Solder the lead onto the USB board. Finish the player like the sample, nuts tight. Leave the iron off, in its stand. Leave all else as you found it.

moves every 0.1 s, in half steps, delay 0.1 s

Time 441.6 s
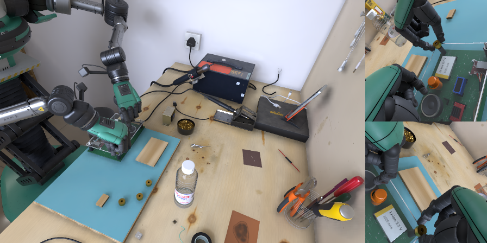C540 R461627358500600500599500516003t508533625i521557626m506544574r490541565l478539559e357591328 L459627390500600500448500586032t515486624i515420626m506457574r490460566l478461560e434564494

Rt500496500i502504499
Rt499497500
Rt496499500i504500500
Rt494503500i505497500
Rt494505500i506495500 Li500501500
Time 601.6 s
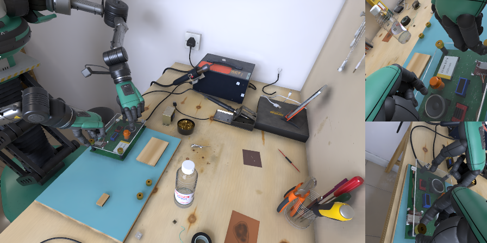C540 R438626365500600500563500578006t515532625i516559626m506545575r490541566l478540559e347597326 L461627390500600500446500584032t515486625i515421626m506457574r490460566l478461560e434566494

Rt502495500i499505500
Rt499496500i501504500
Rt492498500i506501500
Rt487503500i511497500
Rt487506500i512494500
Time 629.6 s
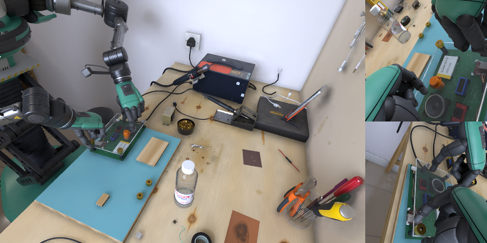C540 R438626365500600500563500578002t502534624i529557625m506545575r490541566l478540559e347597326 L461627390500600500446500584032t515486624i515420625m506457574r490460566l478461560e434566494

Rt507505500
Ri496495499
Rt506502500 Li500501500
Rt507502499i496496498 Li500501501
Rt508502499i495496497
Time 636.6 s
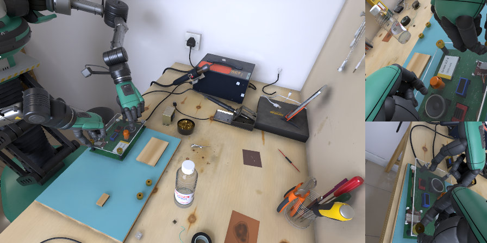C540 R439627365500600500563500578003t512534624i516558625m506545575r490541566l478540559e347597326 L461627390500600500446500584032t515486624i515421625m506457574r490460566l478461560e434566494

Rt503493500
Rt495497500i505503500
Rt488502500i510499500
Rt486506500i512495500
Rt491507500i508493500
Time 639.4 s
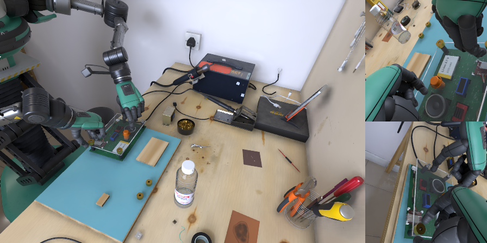C540 R438627365500600500563500578012t515527624i515565625m506544575r490540566l478539559e347597326 L461627390500600500446500584032t515485625i515421625m506457574r490460566l478461560e434566494

Rt499503500i500498500
Rt499504500i500496500
Rt500504500
Rt500504500i500496500
Rt500499500i500496500 Lt500500499
Ri500496500
Rt500502500i500499500 Li500500501
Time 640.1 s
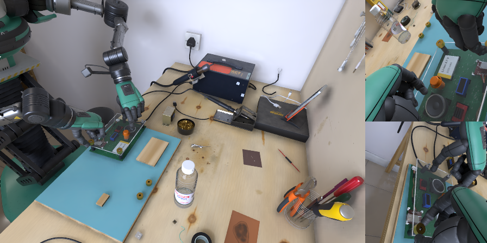C540 R438626365500600500563500578007t515530624i516560626m506543575r490540566l478539559e347597326 L461628390500600500446500584032t515486624i515421625m506457574r490460566l478461560e434566494

Rt502518495i503485494m500500498r500500498l501500499
Rt503525491i504478490m500500497r500500497l501500497 Lt500500501
Rm500500497r500500497
Rt504527489i503475488m500500497r500500497l501500497
Rt505529487i502471484m500500497r500500497
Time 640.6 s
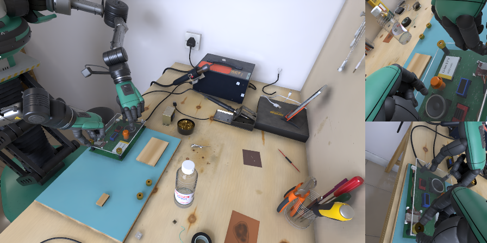C540 R439627365500600500563500578000t513535623i520557625m506543572r490540563l479539557e347597326 L461627390500600499446501584032t515486624i515422626m506457574r490460566l478461560e434566494

R501500502t506533484i503467481m500500497r500500497l501501498 L499516504i499499499
Rt508536480i506464477m500500497r500500497l500500498 Lt499499500i499498499
Rt510540476i508461473m500500497l500500498
Rt511533479i508465474m500500497r500501497l500500498 L499514502i500499500
Rt511524485i506475481m500500497l500501498
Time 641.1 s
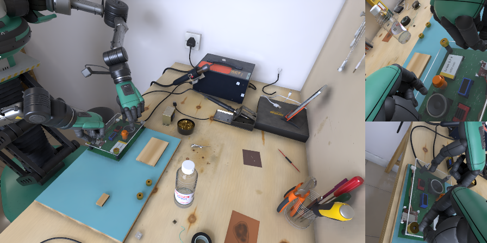C540 R439626366500600500563500578000t510555614i520535614m506544567r490540559l479540553e347597326 L461628390499600500446500584032t516486624i514420625m506457574r490460566l478461560e434566494

R502500499t505483511i495523515m500499508r500500507l500499507
Rt505483511
Ri496518511
Rt506491504 Li501500500
hold
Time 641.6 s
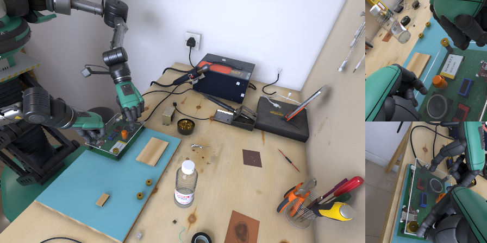C540 R439626365500600500563500578000t509551620i519538620m506543574r490540566l479539560e347596326 L461628390500600500446500584032t515486624i514420625m506457574r490460566l478461560e434566494

Rt506484504i497520505
Rt506479504i496525504 Li501500501
Rt506475504i496530505
Rt507477504i496532506
Ri499516502
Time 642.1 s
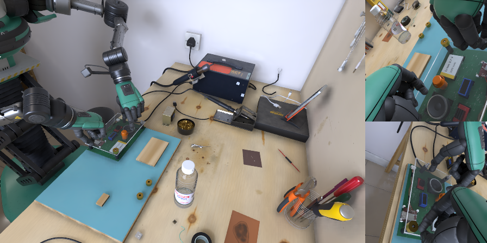C540 R439626365500600500562500578008t513530624i515563625m506543574r490540566l479539560e347597326 L461627390500600500445500584032t515486624i515421626m506457574r490460566l478461560e434566494

Rt501495500i500505500
hold
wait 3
Li500500499
hold
hold
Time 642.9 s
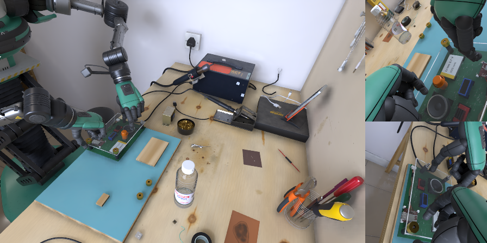C540 R439626366500600500563500578021t515522624i515572625m506543574r490540566l479539560e347597326 L461627390500600500445500584032t515486624i515420626m506457574r490460566l478461560e434566494

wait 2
Li500500501
Lt499499501
hold
L501514504i499500500
Lt499499500
hold
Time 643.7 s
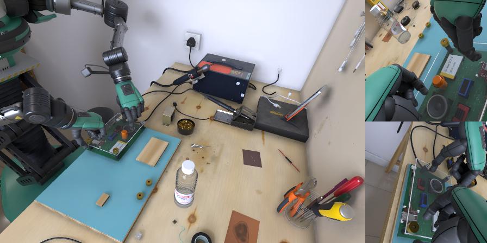C540 R439626365500600500563500578021t515522624i515572625m506543574r490540566l479539560e347596326 L461627390500600500446500584032t515486625i515421625m506457574r490460566l478461560e434566494

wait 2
R502500499500494500500
R502500499500488500500
R502500499500484500500 Li500499500
R502500501500482500500 Lt499500499
R502500501500482500500 Li501499500
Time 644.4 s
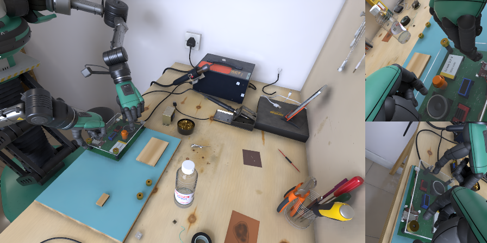C540 R439626365500600500554500584021t515522624i515572625m506543574r490540566l479539560e349596326 L461627390500600500446500584032t515486625i515421625m506457574r490460566l478461560e434566494

R500500500500484500500
R499500498500484500500
R502500499500484500500
R502500499501484502500 L499514502
R502500499501484502500
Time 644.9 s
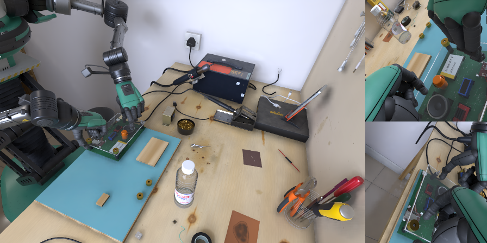C540 R439626366500600500542500591021t515522624i515572625m506543574r490540566l479539560e352594327 L461628390500600500445500584032t516486624i515421625m506457574r490460566l478461560e434566494

R500500500500484500500 Lt498499501
R502502499500484500500
hold
L501516502
hold
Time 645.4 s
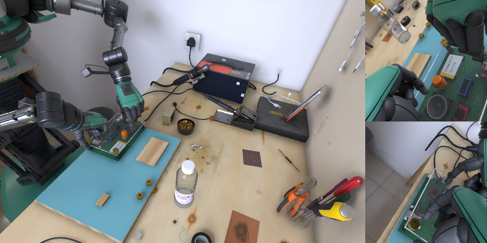C540 R439626366500600500532500595021t515522624i515572625m506543574r490540566l479539560e354593328 L461627390500600500446500584032t515486625i515420625m506457574r490460566l478461560e434566494

L501514504
Li500499500
Li499500500
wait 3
Rt500505500i500495500
hold
Rt500505500i500495500
Rt500504500i500495500
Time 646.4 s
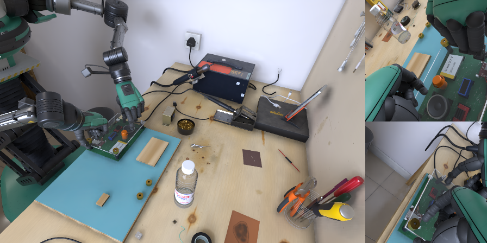C540 R439626366500600500532500595014t515527624i515567626m506543574r490540566l479539560e354594328 L461627390499600500446500584032t515486625i515421625m506457574r490460566l478461560e434566494

Rt500504500i500495500 Li500500501
Rt500504500i500495500 Lt499500500
Rt500504500i500494500
Rt500504500i500494500
Rt500504500i501494500
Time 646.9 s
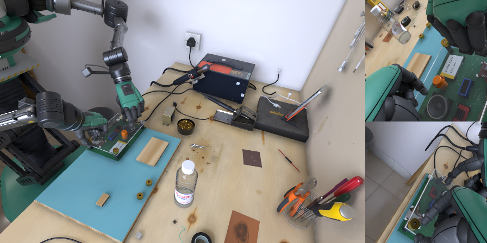C540 R439626366500600500532500595004t515533624i516559626m506543574r490540566l479539560e354594328 L461627390500600500446500584032t515486625i515421626m506457574r490460566l478461560e434566494

Rt500504500i501494500 Li501499500
Rt500504500i501494500 Li501499499
Rt500504500i501495499
Rt500505500i500497499
Rt500505500 L499514502
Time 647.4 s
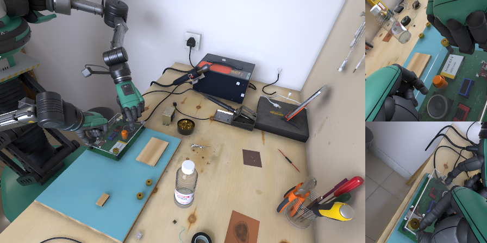C540 R439626366500600500532500595000t515538625i517552625m506543574r490540566l479539560e354594328 L461627390500600500446500584032t516486624i516420625m506457574r490460566l478461560e434566494

Ri500499500 Li499500500
Rt501512495i502487495m500500499r500500499l500501499
Rt503528486i506470485m500500497r500500497l501500497
Rt506542473i510457470l501500497
Rt508545469i511455465m500500497r500500497l501500497 Lt499500500
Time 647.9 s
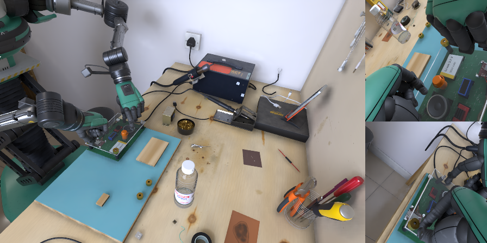C540 R439626366500600500532500595000t513543623i517550625m506543572r490540563l479539557e354594328 L461627390500600500446500584032t515486624i515420625m506457574r490460566l478461560e434566494

Rm500500497r500500497l501500497
Rt511541471i511455465m500500497
Rt512529479i506475478m500500497r500500497l500500498 Li500500501
Rt511524484i502490492m500500498r499500497l500500498
Rt511523485m500500498l500500498
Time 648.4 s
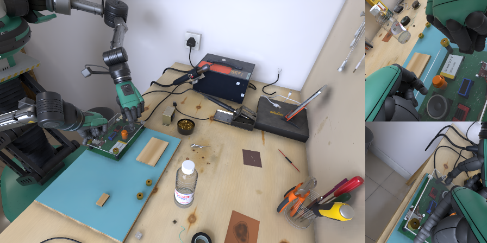C540 R439626366500600500532500595000t509560614i522524612m506548568r490540559l479539554e354594328 L461627390500600500446500584032t515486624i515421626m506457574r490460566l478461560e434566494

Rt509516491i501493495m500500498r500501498l500501498
Rt509516490i503489491m500499499l500501499
Rt509519487i504485486l500501499
Rt509521485i504483483m500498499r499501499l500501499
Ri504484485r499501499
Rt508519487i503488489m500498499r499501499l500501499 Li501500500
Rr500502499
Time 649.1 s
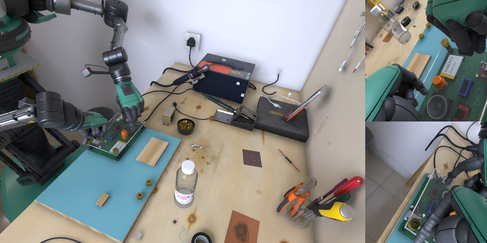C540 R439626366500600500532500595000t512564613i522525612m505551569r490543556l478541551e354594328 L461627390500600500445500584032t515486624i515421626m506457574r490460566l478461560e434566494

Ri503487488
Rm500498499
Li500500499
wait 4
Li500500501
hold
hold
R502502499500502500500
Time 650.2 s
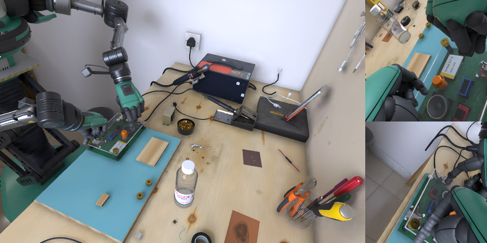C540 R439626366500600500532500595000t512565613i522524612m505551569r490543556l478541551e354594328 L461627390500600500446500584032t515486624i515421626m506457574r490460566l478461560e434566494

R502502499500504500500 Li500499500
R502500499500506500500 Lt499499500
R500500500500508500500
R500500500500508500500
R502502499500508500500
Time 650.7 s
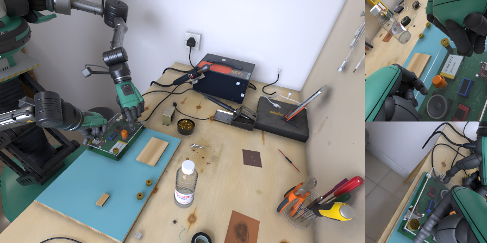C540 R439627366500600500537500593000t512565613i522524611m505551569r490543556l478541551e353594327 L461627390500600500446500584032t515486624i515421625m506457574r490460566l478461560e434566494

R502500499500508500500 Li499499500
R502500499500510500500
R502500499500510500500
R502502499500508500500 Li500498500
R502502499500508500500
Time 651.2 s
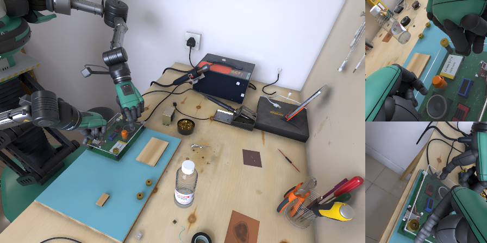C540 R439627366500600500544500590000t512565613i522524611m505551569r490543556l478541551e351595327 L461627390500600500446500584031t515485624i515421625m506457574r490460566l478461560e434566494

R502500499500508500500
R502500499500508500500i503488489
R500500500500508500500
R500500500500508500500
R502500499500508500500i503487488
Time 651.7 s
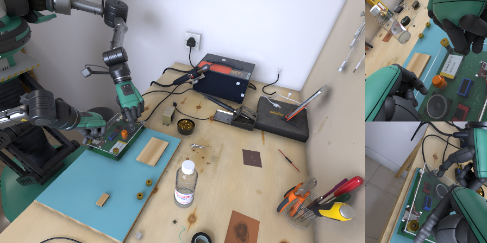C540 R439626366501600500551500586000t512565612i522524611m505551569r490543556l478541551e350595327 L461627390500600500446500584031t515485624i515421625m506457574r490460566l478461560e434566494

R502502499500508500500
R502502499501508502500
R500502500501508502500 Lt500500501
R502500499500508500500
R502500499500508500500
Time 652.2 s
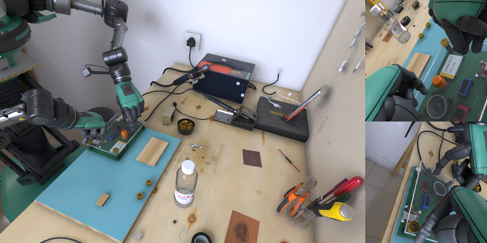C540 R439627366500600500557500582000t512565612i522524612m505551569r490543556l478541551e348596327 L461627390500600500446500584032t515485625i515420625m506457574r490460566l478461560e434566494

R502500499500508500500 Li500501500
R502502499500508500500 Lt500500499
R500502500500508500500
R500500500500508500500
R500500500500508500500
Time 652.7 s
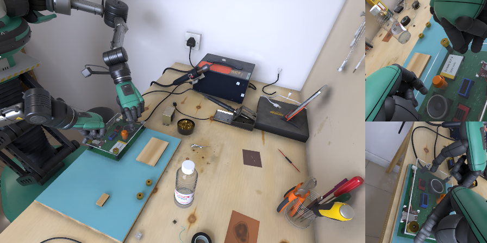C540 R439627366500600500562500578000t512565612i522524612m505551569r490543556l478541551e347597326 L461628390500600500446500584033t515486624i515420625m506457574r490460566l478461560e434566494

R502500499500508500500
R502500499500506500500 Li501502500
R502500499500504500500 L499516504t500499501
hold
hold
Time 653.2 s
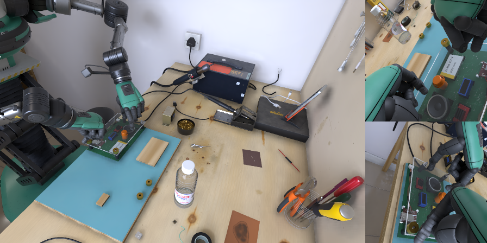C540 R439627366500600500566500575000t512565612i522524611m505551569r490543556l478541551e346597326 L461627390500600500446500584032t516486624i515421625m506457574r490460566l478461560e434566494

L501516502
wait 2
Rt505513492i502492493m501498500r500500501l500500501 L499514502t499499500
Rt504494503i498512507m501496503r500499502l501498502 Li499500501
Rt499470510i495533513m500494505r500499505l501498505
Rt503465510i494542513m500495504r500498505l501498507
